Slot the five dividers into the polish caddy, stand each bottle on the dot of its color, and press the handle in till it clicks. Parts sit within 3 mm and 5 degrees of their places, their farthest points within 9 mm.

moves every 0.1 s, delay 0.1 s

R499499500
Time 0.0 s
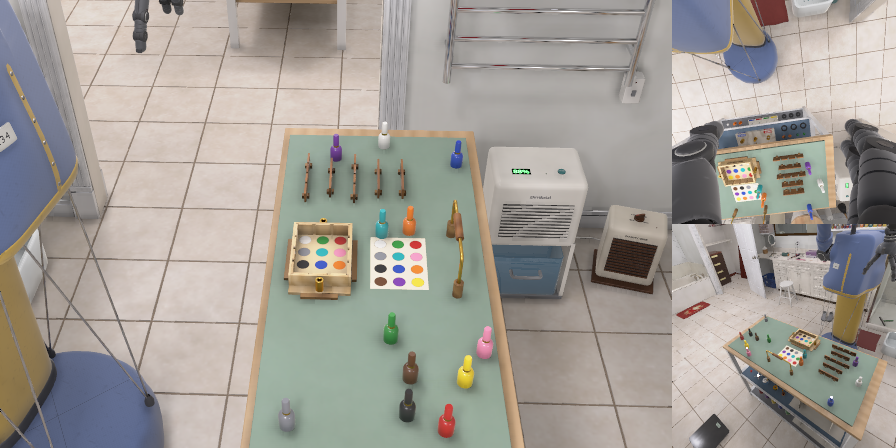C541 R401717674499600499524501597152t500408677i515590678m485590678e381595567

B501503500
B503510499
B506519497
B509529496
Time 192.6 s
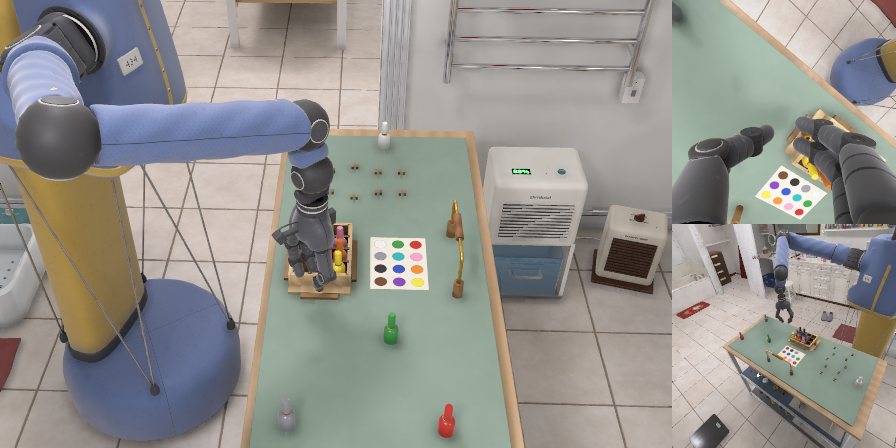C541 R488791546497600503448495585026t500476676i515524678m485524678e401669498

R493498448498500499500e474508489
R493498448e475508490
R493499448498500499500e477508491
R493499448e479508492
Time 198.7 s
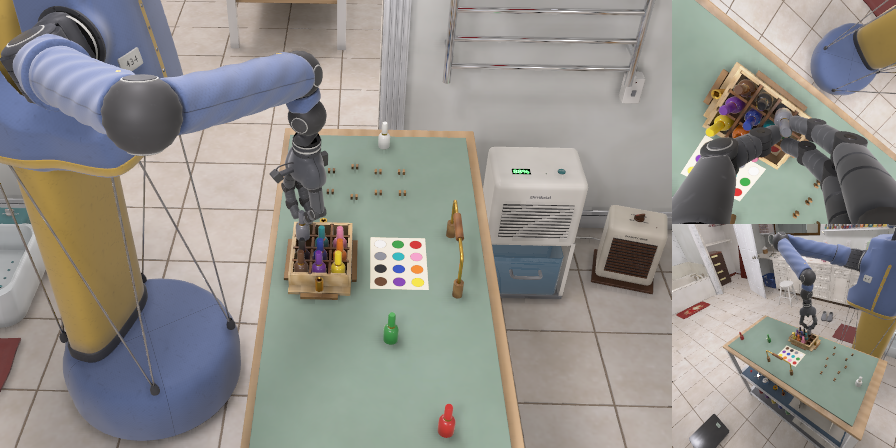C541 R484792598495600505448493585002t500487676i515516678m485507676e428669513

R500505502499500500500
R500509502
R500513502
R500514501
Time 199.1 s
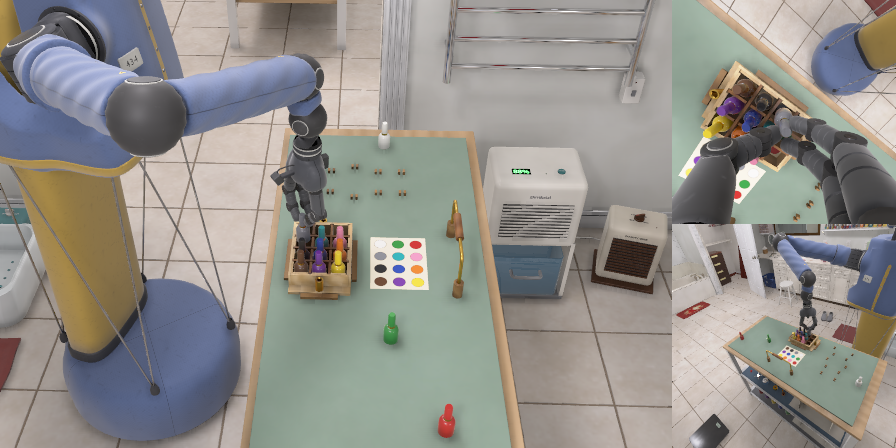C541 R484796598495600504448494585002t500487676i515516678m485507676e430671513

R500515501
R499513502
R499510502
R499505501
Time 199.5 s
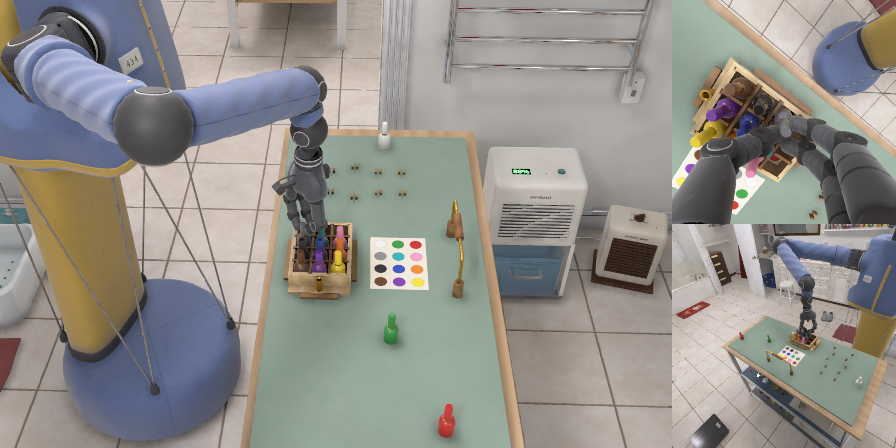C541 R484802598495600504448494585002t500487676i515516678m485507676e432675513

R499502501
hold
hold
hold
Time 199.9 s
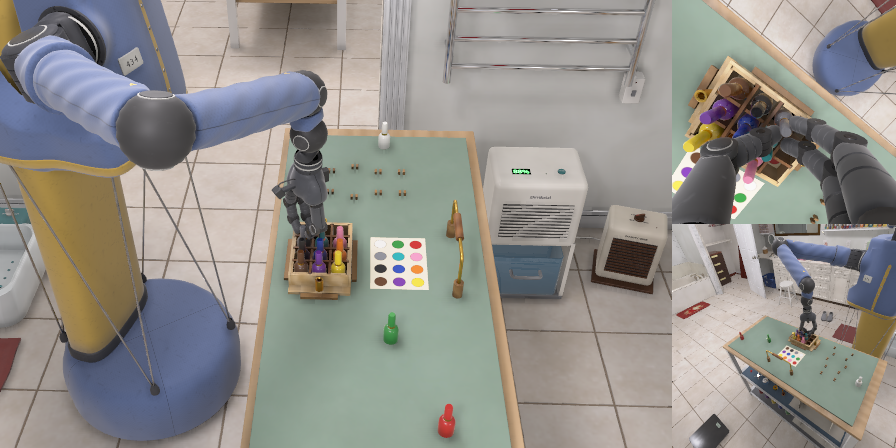C541 R484803598495600504448494585002t500487676i515516678m485507676e432676513

R499499501t500502499i500495498
R499500501t500501500i500499500
Rt500499500i500502500m500502500
R500497501t500497500i500503500m500503500
R500491501t500496500i500504500m500505500e497494500
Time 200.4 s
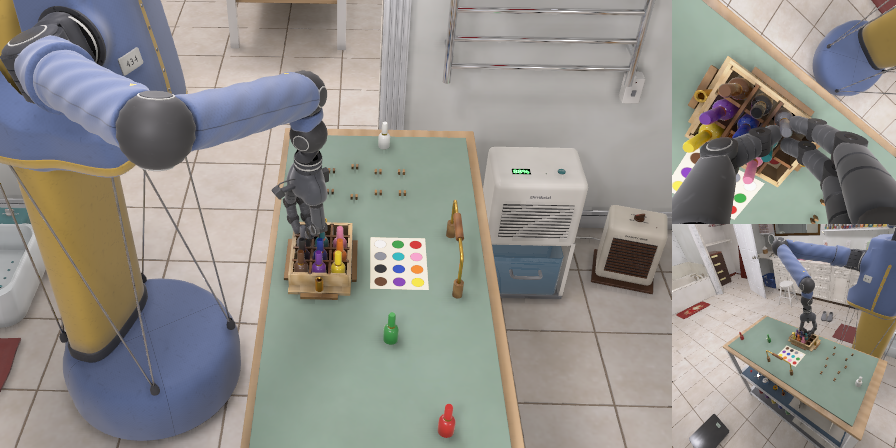C541 R484804598495600504448494585004t500486676i515517678m485507676e432676513

R501484499t500491500i500507500m500512501
R505476490i500505500m500512502
R512473479499500499500m500510502
R520478466
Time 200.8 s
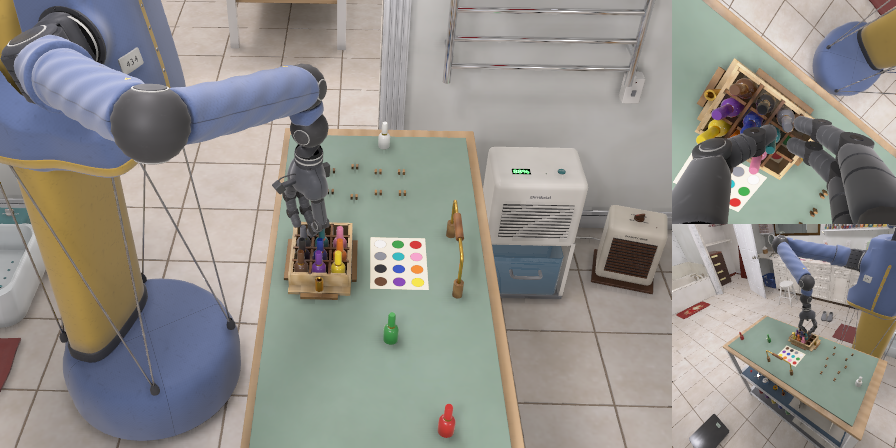C541 R485798596495600504448494585020t500478676i515523678m485517676e429672513

R525484457t500499501m500503501e482493491
R527491452
R528493452499500499500
R528496452m500501500
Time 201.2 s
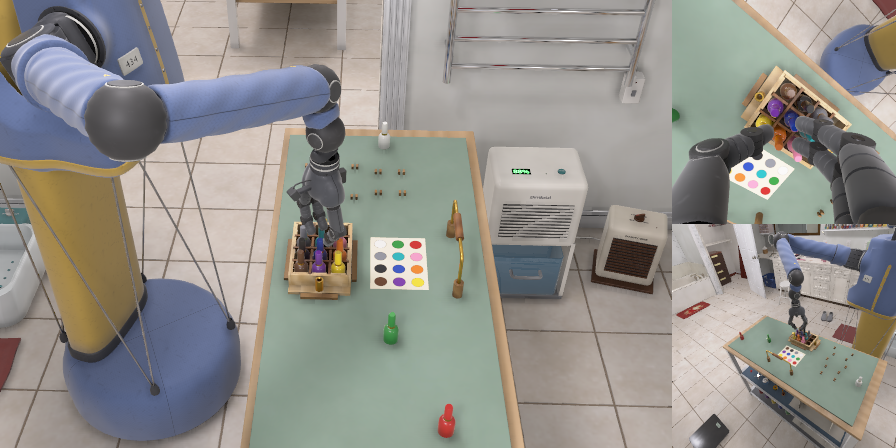C541 R496791577496600504448494585025t500475677i515524678m485522678e421670508

R528497453498500499500e496502497
R527499452e499501499
R528498452498500499500
R527499452
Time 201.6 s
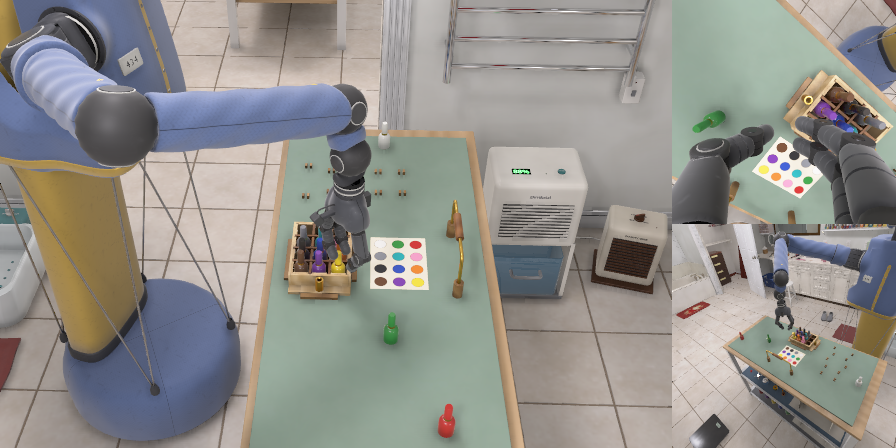C541 R507791559496600504448495585026t500475677i515524678m485523678e419670507

R527499452498500498500
R528499452e507503503
R528498452
R528498453498500499500
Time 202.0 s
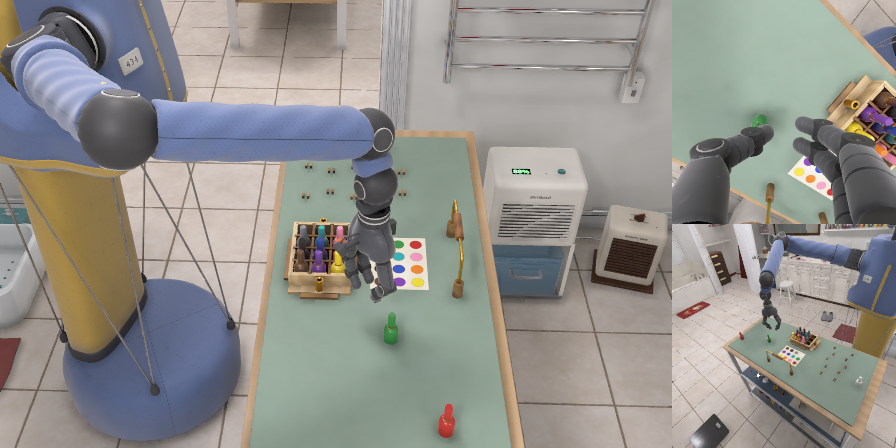C541 R520791536497600503448496585026t500475677i515524678m485523678e422671508

R527499453
R528499453498500498500
R528499452e522507512
R528499452498500499500
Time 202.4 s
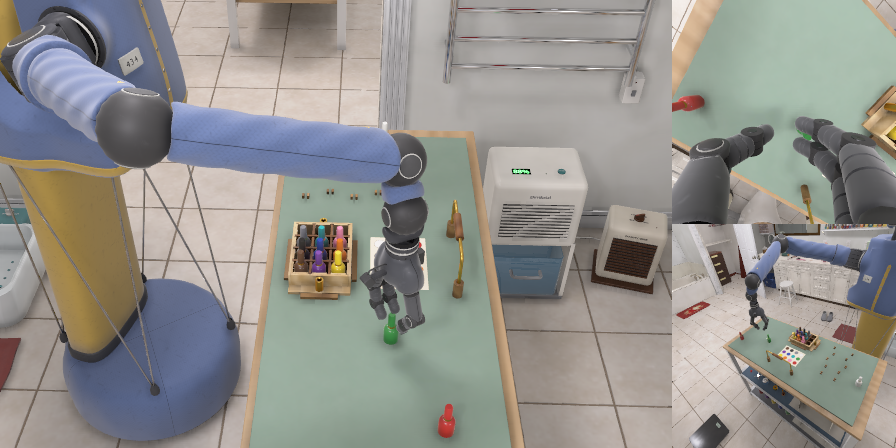C541 R530791518498600502448497585026t500475677i515524678m485523678e426673510

R528499453
R528501453498500499500
R527503453
R526506455
